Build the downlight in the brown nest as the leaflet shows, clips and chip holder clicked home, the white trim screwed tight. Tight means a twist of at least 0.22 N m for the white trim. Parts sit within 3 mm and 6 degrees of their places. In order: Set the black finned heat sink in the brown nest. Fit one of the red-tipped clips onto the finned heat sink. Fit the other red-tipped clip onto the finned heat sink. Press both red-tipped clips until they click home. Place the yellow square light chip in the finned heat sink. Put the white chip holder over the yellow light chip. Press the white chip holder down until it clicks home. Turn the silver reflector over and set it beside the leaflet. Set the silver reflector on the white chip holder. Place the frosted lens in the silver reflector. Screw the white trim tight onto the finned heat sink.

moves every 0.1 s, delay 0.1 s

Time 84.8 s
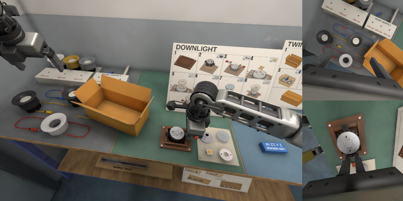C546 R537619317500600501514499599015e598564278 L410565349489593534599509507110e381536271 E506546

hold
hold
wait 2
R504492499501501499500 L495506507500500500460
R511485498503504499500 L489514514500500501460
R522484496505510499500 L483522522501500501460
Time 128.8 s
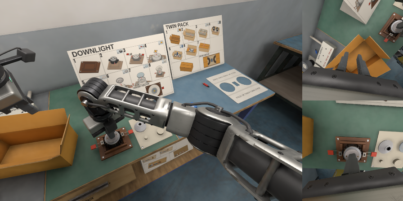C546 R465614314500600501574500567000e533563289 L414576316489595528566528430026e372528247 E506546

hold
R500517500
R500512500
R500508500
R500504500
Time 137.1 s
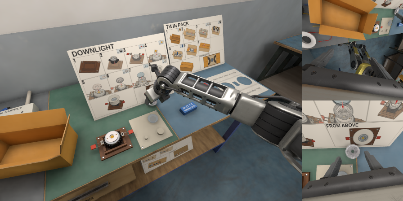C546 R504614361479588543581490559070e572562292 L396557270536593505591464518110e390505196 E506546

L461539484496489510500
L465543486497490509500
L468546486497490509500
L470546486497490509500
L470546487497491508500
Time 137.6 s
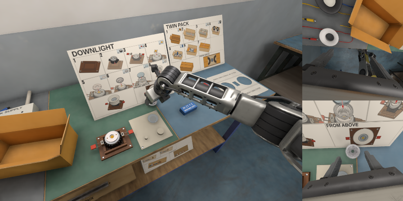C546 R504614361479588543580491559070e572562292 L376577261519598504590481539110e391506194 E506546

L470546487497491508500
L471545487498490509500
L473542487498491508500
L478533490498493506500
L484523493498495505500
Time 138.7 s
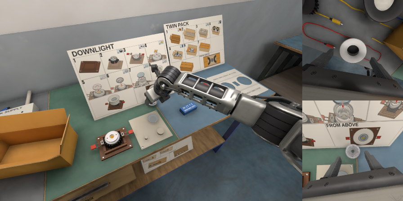C546 R504614361479588543580491559070e572562292 L356608252500600500581500559110e385510202 E506546

R498510508497497506500
R499513507497497506500
R499512504498498504500
R498511503
R497509504
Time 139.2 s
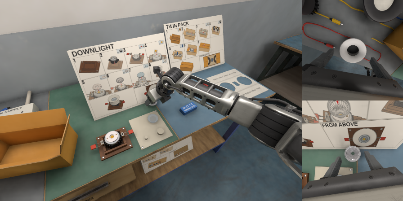C546 R503619364470587538578499562070e569564291 L356608252500600500581500559110e385510202 E506546

R498508504
R498507503
R498505501
hold
R500500500
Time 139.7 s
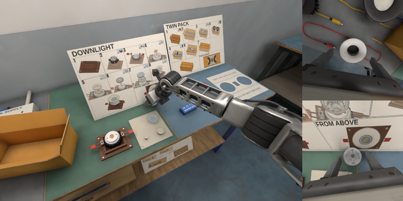C546 R502623365470587539578499562070e567565291 L356608252500600500581500559110e385510202 E506546

hold
R501500500500500500478
hold
R500500500
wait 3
R500491495
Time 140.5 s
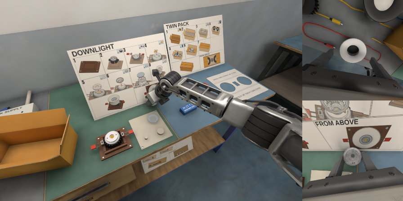C546 R502623365470587539578499562051e567565291 L356608252500600500581500559110e385510202 E506546

R500482489500499499500
R495476480499498498500
R488474471498497497500
R484474465498497496500
R482478461498496495500
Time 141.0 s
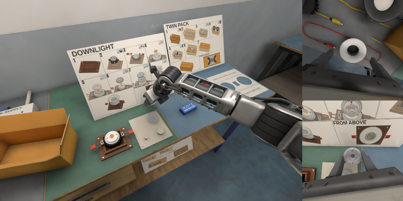C546 R499612355472589537576498565051e572562292 L356608252500600500581500559110e385510202 E506546

R480487458498496496500
R478494457498495497500
R478499456498495498500
R478500456497495499500
R478501455497495499500
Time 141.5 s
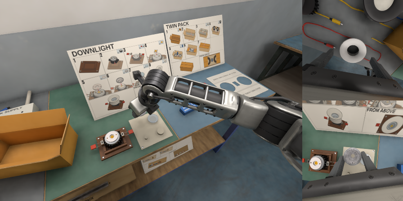C546 R488607332474591532571495571051e570563292 L356608252500600500581500559110e385510202 E506546

R478500456498495500500
R478500458498495501500
R480500461498495502500
R484500469498496502500
R489500478499497501500
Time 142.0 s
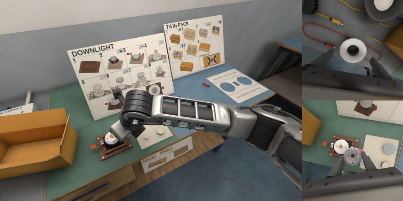C546 R478607312471592526565498576051e565566291 L356608252500600500581500559110e385510202 E506546

R494500489
hold
hold
hold
hold
R493501506499500500500
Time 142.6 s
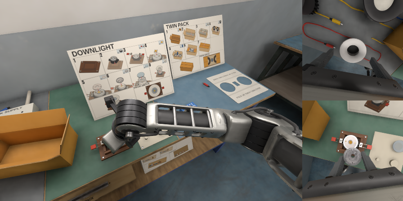C546 R475607306470592525562500578051e563567290 L356608252500600500581500559110e385510202 E506546

R485502512
R480503515
R480503516500501499500
R486503512
R493504506
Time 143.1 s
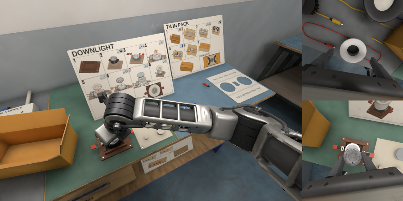C546 R466608312471593524563500578051e553565291 L356608252500600500581500559110e385510202 E506546

R498505502
R499505500
R500505500
R500504500
hold
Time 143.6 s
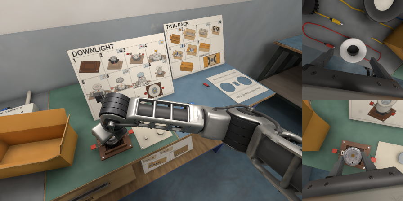C546 R465610313471593524563500578051e553566291 L356608252500600500581500559110e385510202 E506546

R500502500
hold
hold
R500502500500500500515
hold
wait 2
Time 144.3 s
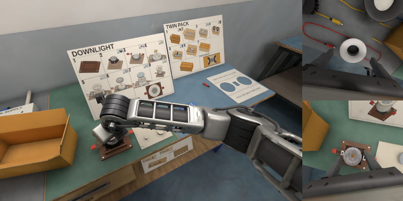C546 R465611313471592524563500578066e553566291 L356608252500600500581500559110e385510202 E506546

hold
hold
R504491498499499499500
R509484496499497498500
R520488494500492495500
R530496491500488492500
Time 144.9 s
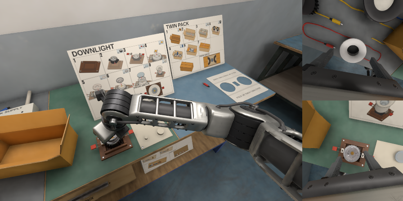C546 R470607312473594522558498581066e556564292 L356608252500600500581500559110e385510202 E506546

R535500496499486491500
R536501504499485491500
R532501515498484491500
R527501524497484491500
R524502530497485492500
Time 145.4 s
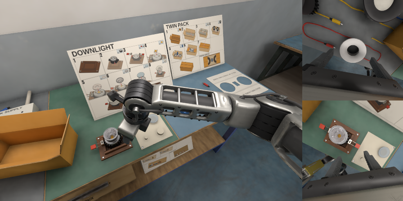C546 R487607316484598513533493594066e567558294 L356608252500600500581500559110e384510202 E506546

R523504531497484492500
R522508531497484493500
R521511531497484493500
R520513530496485493500
R518512528496486493500
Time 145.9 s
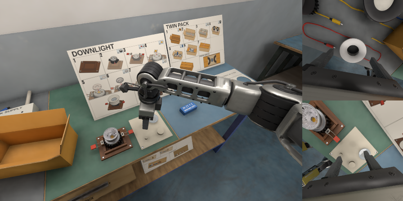C546 R498611331493600505506496600066e566554296 L356608252500600500581500559110e384510202 E506546

R515510523497488495500
R510507516498491497500
R506504508
hold
hold
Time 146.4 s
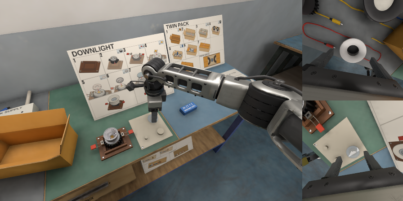C546 R504615340500600499491501600066e561552297 L356608252500600500581500559110e385510202 E506546

hold
R500509501501500499497
R500517501501500499497
R499518500500500500500
R500515501
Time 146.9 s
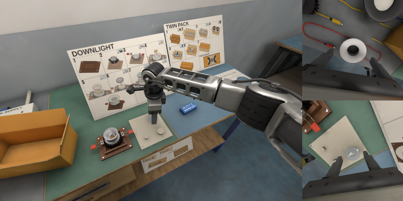C546 R504620340500600500491500600063e560553297 L356608252500600500581500559110e385510202 E506546

R500508500
R500503500
hold
hold
R499500500500500500480
hold
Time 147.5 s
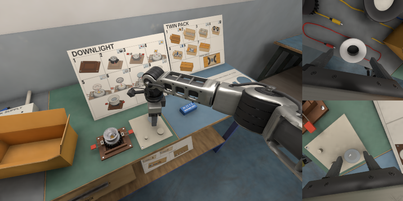C546 R504623340500600500491500600063e559555296 L356608252500600500581500559110e385510202 E506546

hold
hold
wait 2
R497491497
R493482492
R483479482500499500500
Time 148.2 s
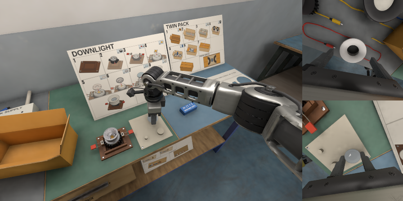C546 R503621340500600500491500600046e559555296 L356608252500600500581500559110e385510201 E506546

R474482473
R468484468e488501500
R467484467
R468484467
R471485470500499500500
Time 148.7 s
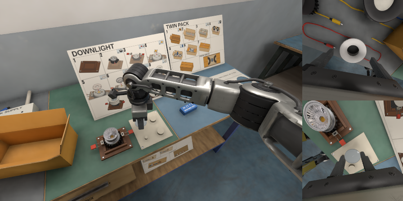C546 R490611326500600500490500599046e555553297 L356608252500600500581500559110e385510202 E506546

R477489476
R483492483
R491496491
hold
hold
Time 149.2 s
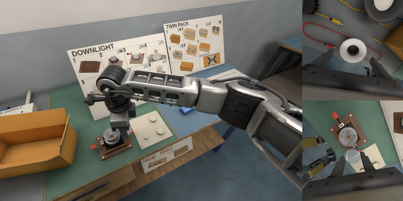C546 R479606315500600500489500599046e548551297 L356608252500600500581500559110e385510202 E506546

hold
R490500499
R479501498
R471502497
R471503497
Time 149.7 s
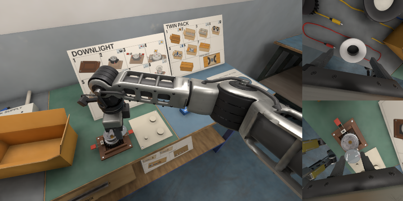C546 R471606314500600500489500599046e541551295 L356608252500600500581500559110e385510202 E506546

R480503498
R490503499
R497505500
R500506500
R500505500
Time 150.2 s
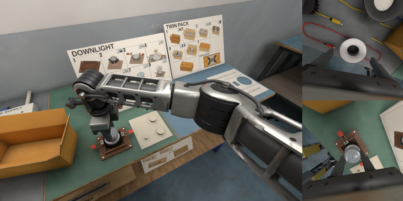C546 R465609313500600500489500599046e535551294 L356608252500600500581500559110e385510201 E506546

R500502500
hold
hold
R500501500500500500512
hold
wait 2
